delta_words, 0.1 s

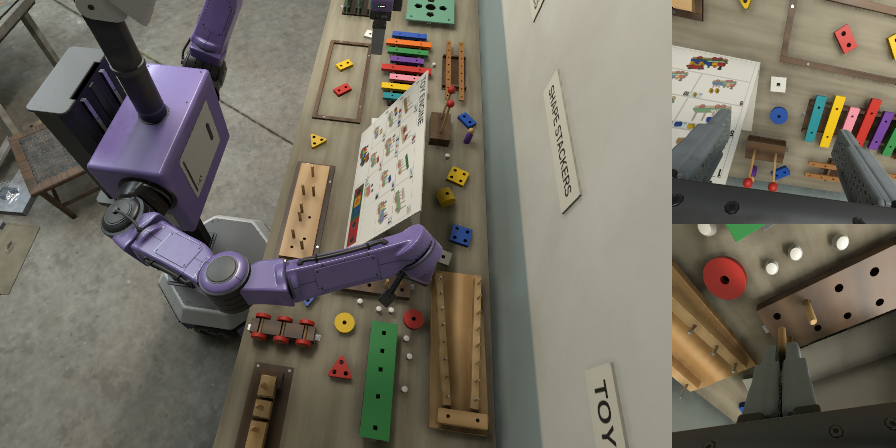R 164 843 350, 9 98 18, -91 1 41, 7. L 114 648 918, 0 100 0, 14 0 99, 94. Base. Camera 950, 1 87 50, 100 -1 0

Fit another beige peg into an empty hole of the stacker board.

R left 36 up 53 away 14 cw 1 close 7 L left 1 B500500500
